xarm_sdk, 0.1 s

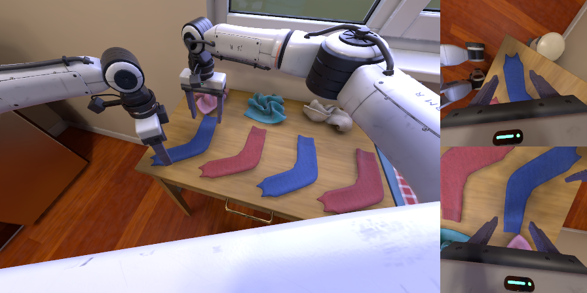R 561 -19 871, 0 0 -100, 38 92 0, 88. L 436 128 867, 0 0 -100, 97 22 0, 88. Base. Head -8 55. Camera 141 -10 1275, 57 -8 -82, -14 -99 0
right.set_servo_cartesian([561.2, -18.8, 871.4, -179.8, -0.2, 157.5])
right.set_gripper_position(584)
left.set_servo_cartesian([435.7, 127.5, 867.2, -180.0, -0.1, 103.0])
left.set_gripper_position(587)
base.move(0.0, 0.0, 0.0)
head.move(-8.0, 55.1)

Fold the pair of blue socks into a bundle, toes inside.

right.set_servo_cartesian([561.2, -18.8, 863.5, -180.0, 0.1, 157.2])
left.set_servo_cartesian([435.7, 127.3, 863.9, -180.1, 0.0, 102.9])
base.move(0.1, 0.1, 0.0)
